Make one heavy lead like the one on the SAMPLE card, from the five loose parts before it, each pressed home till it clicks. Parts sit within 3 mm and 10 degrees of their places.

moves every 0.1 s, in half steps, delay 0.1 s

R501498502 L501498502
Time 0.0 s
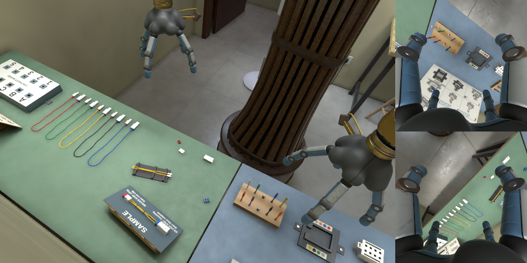C551 R482634434504599487448491415196t500390679i609500679m500609679r391500679e481565548 L589641315485599500567510574196t500610679i610500679m500390679r390500679e696564356

Li503500499r497500499
Li513500495r487500495
Li523500489r477500489
Li529500483r471500483
Li522500484r478500484
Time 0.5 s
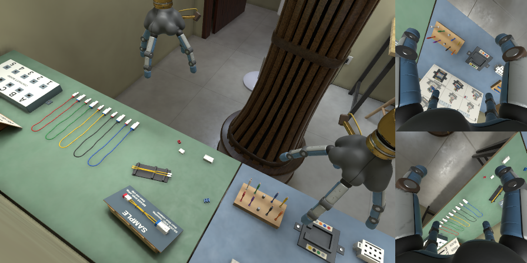C551 R482634434504599487448491415196t500390679i609500679m500609679r391500679e481565548 L589641315485599500567510574196t500610679i633500668m500390679r367500668e696564356

Li512500491r488500491
Li505500496r495500496
hold
Li504500496r496500496
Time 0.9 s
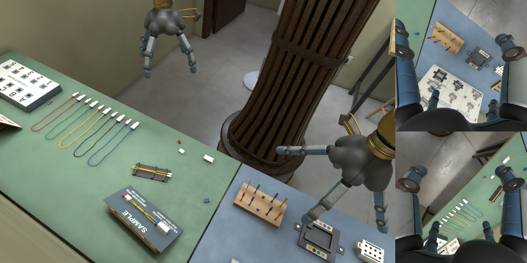C551 R482634434504599487448491415196t500390679i609500679m500609679r391500679e481565548 L589641315485599500567510574196t500610679i644500659m500390679r356500659e696564356

Ri503500499r497500499 Li502500498r498500498
Ri513500494r487500494
Ri523500489r477500489
Ri526500486r474500486
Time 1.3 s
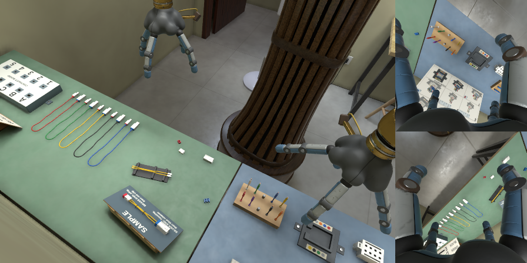C551 R482634434504599487448491415196t500390679i617500676m500609679r383500676e481565548 L589641315485599500567510574196t500610679i646500658m500390679r354500658e696564356

Ri521500486r479500486
Ri514500489r486500489
Ri505500495r495500495
Ri508500493r492500493
Ri505500496r495500496
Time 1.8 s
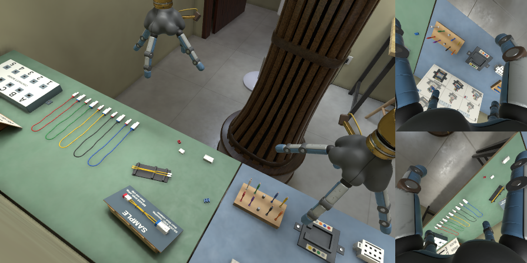C551 R482634434504599487448491415196t500390679i640500663m500609679r360500663e481565548 L589641315485599500567510574196t500610679i646500658m500390679r354500658e696564356

Ri505500496r495500496
Ri502500498r498500498
Re497504495 Le495504496
hold
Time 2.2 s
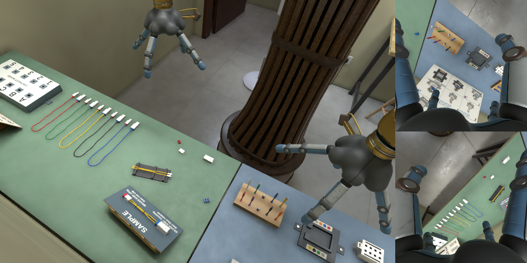C551 R482634434504599487448491415196t500390679i645500659m500609679r355500659e481565548 L589641315485599500567510574196t500610679i646500658m500390679r354500658e696564356

Re496508493 L501496502e495508496
R501496502i503500497r497500497e494510494 Le496510493
Re494512494 Le496512493
Re493512493 Le496512493
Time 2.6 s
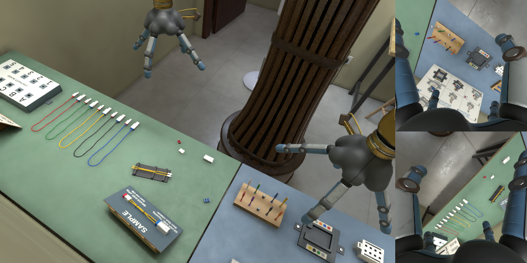C551 R482634434504599487448491415196t500390679i644500660m500609679r356500660e480566548 L589641315485599500567510574196t500610679i646500658m500390679r354500657e697566355

Re493514493 Le496514493
Re491516494 Le497516492
Re491516494 Le496516490
Re490518492 Le496518490
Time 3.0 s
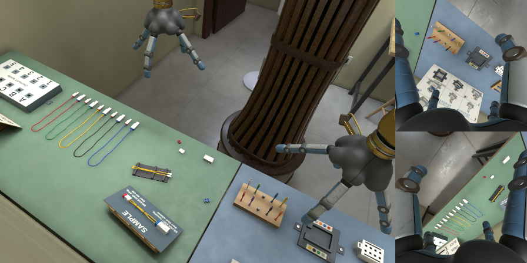C551 R482633434503599487448491415196t500390679i644500660m500609679r356500660e478570548 L589641314485599500567511574196t500610679i646500658m500390679r354500657e697570354

Re490518492 Le496518490
Re490520492 Le496520490
Re490522492 Le496520490
Re489522490 Le495522489
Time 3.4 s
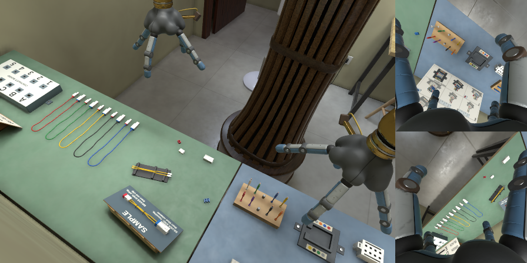C551 R482633434503599487448491415196t500390679i644500660m500609679r356500660e477574547 L589641314485599499567511574196t500610679i646500657m500390679r354500657e698573352

Re489522490 Le494522490
Re489522490 Le494522490
R501498502e489522490 Le494522490
Re489522490 Le494522490
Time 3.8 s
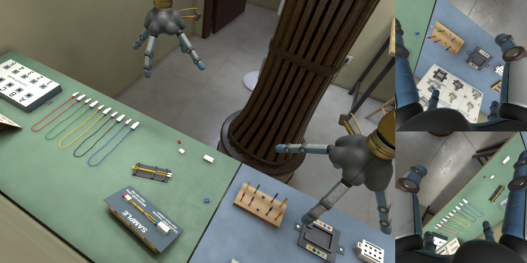C551 R482633434503599487448490415196t500390679i644500660m500609679r356500660e475578547 L589641314485599500567510574196t500610679i646500657m500390679r354500657e698578351

Re489520490 Le494522490
Re491522489 Le494522490
Re491522489 Le494522490
Re491520489 Le492522491
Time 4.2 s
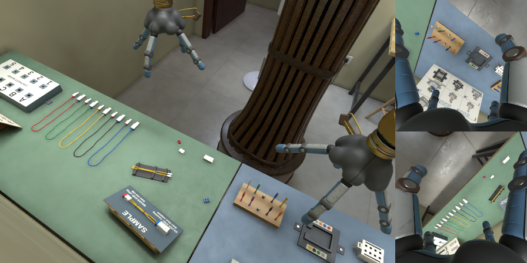C551 R482633434503599487448490415196t500390679i644500660m500609679r356500660e473583546 L589641314485599500567510574196t500610679i646500658m500390679r354500657e698583349

Re491518489 Le492520491
Re491518489 Le492518491
Re491520489 Le492520491
Re491520489 Le492520491
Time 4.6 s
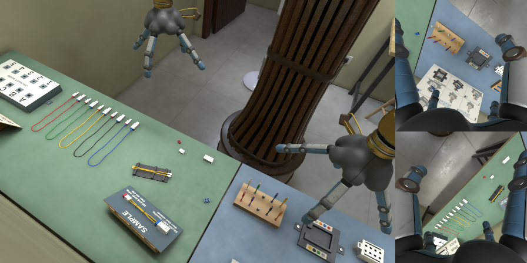C551 R482633434503599487448491415196t500390679i644500660m500609679r356500660e471587545 L589641314485599500567510574196t500610679i646500657m500390679r354500657e698587347

Re491520489 Le492520491
Re493520488 Le492520491
Re493518488 Le490520492
R501500502e493518488 Le490518492
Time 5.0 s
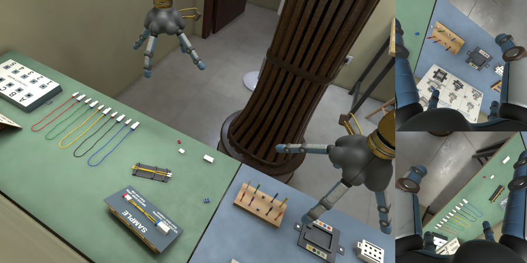C551 R482633434503599487448491415196t500390679i644500660m500609679r356500660e469593543 L589641314485599499567511574196t500610679i646500657m500390679r354500657e698593345

Re493518488 Le490520492
Re493518488 Le490520492
Re494516490 Le490518492
R501500502e494514490 Le491516494
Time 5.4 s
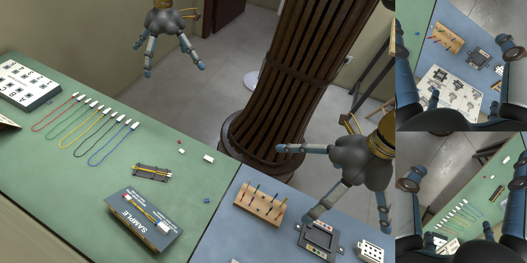C551 R482633434503599487448491415196t500390679i644500660m500609679r356500660e468596542 L589641315485599500567510574196t500610679i646500657m500390679r354500657e697597344

Re496512490 Le492512495
Re496512490 Le492510495
Re497510492 Le492510495
Re497510492 L501502502e492510495
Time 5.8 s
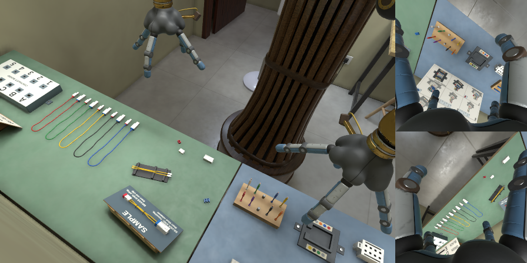C551 R482633434503599487448491415196t500390679i644500660m500609679r356500660e467598541 L589641314485599500567510574196t500610679i646500657m500390679r354500657e697599343

Le493508497
hold
Re498504494 Le493504497
hold
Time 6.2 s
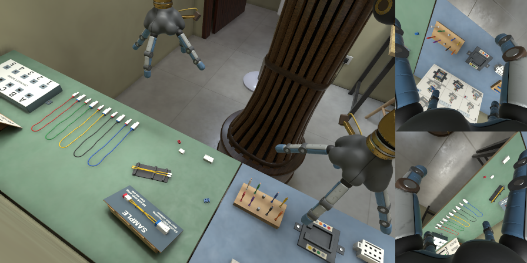C551 R482633434503599487448491415196t500390679i644500660m500609679r356500660e467599540 L589641314485599500567510574196t500610679i646500657m500390679r354500657e696600343

hold
R501500502
hold
hold
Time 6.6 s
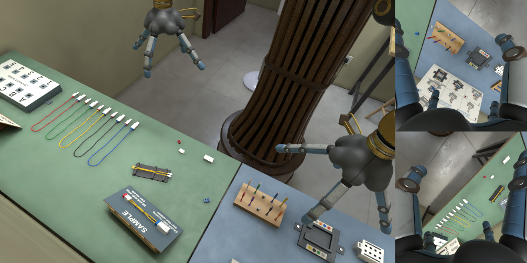C551 R482633434504599487448491415196t500390679i644500660m500609679r356500660e466600540 L589641314485599500567510574196t500610679i646500657m500390679r354500657e696600343

hold
B501496503
B503484512
B506469523
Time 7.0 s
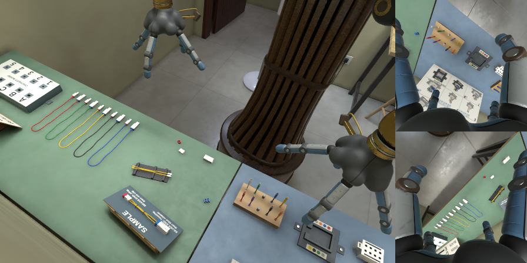C551 R481633432503599487449491414196t500390679i644500660m500609679r356500660e463600539 L591641315485599500566510575196t500610679i646500657m500390679r354500657e696600345

R494502506 B509457532
L492496509 B511450536
B511450536
B509457532
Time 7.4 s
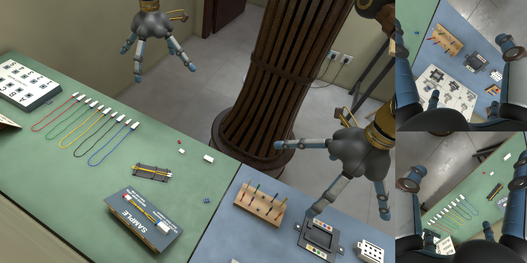C551 R469634427505599487458491410196t500390679i644500660m500609679r356500660e442600531 L590641321485599498558510581196t500610679i646500657m500390679r354500657e694600362

B506470523
B503486511
hold
hold
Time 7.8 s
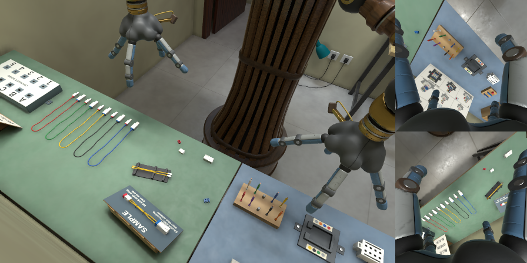C551 R466634424506599488462491408196t500390679i644500660m500609679r356500660e434599526 L591641323485599497554510583196t500610679i646500657m500390679r354500657e693601368

hold
hold
hold
hold
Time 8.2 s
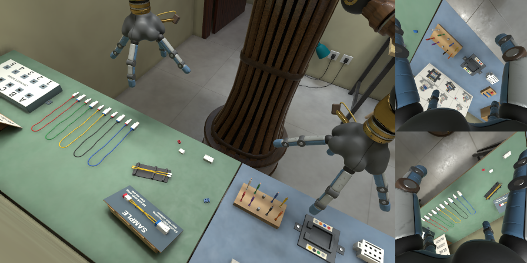C551 R467633424505599488462491408196t500390679i644500660m500609679r356500660e434600526 L592641323485599497554510583196t500610679i646500657m500390679r354500657e693601368

hold
hold
R502500495499492503500t500502500i502500498m500499500r498500498e497480497 L502498504t500498500m500502500
R502504488499482503500t500508500m500493500e495460493 L498500505498500501500t500492500m500507500
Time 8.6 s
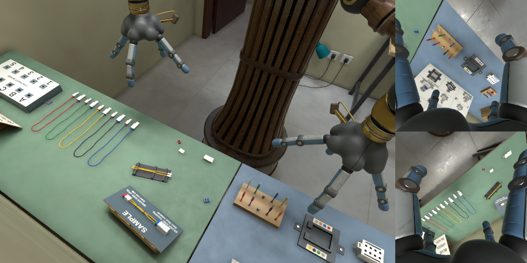C551 R466634424506599488463490408196t500390679i643500660m500609679r357500660e434600526 L592641323485599497554510583196t500610679i646500658m500390679r354500657e693600368

R499508483498470505500t500512500m500488500e497472488 L494500507t500488500m500512500
R500510478497462508500t500511500i503500497m500489500r497500497e500492480 L493500509497500499500t500489500m500511500
R500510474497460508500t500508500m500489500e502500473 L493500509496500500500t500492500m500511500
R502510473499460507500t500505500m500489500e502500469 L495500509t500495500m500511500
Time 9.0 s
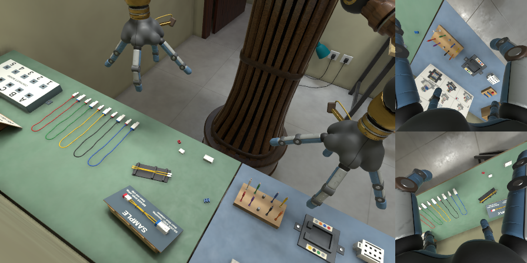C551 R466636419504599487487488402173t500404679i642500661m500597679r358500661e434594524 L590641325486599496554512583173t500596679i646500657m500403679r354500657e692601368

R502512475499460507500t500505500m500489500e503502471 L495500509496500502500t500495500m500511500
R502512473497460508500t500506500m500489500e502502475 L493500509t500494500m500511500
R500510474497460508500t500507500m500489500 L494500511496500502500t500493500m500511500
R502510475497460508500t500508500m500489500 L494500511t500492500m500511500
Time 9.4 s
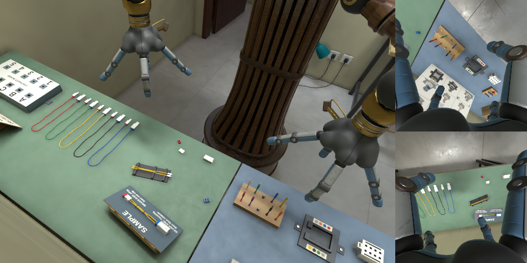C551 R466639412503599487519487403152t500411679i642500661m500583679r358500661e434594519 L589642326485599493554514583152t500589679i646500657m500417679r354500657e693601368

R501510476497460508500t500508500m500489500 L495500509497500499500t500492500m500512500
R500512474497460508500t500508500m500489500 L495500509496500500500t500492500m500512500
R502512473497460508500t500508500m500488500 L493500509t500492500m500512500
R502510475499460507500t500508500m500488500e504496474 L493500509498502501500t500492500m500512500
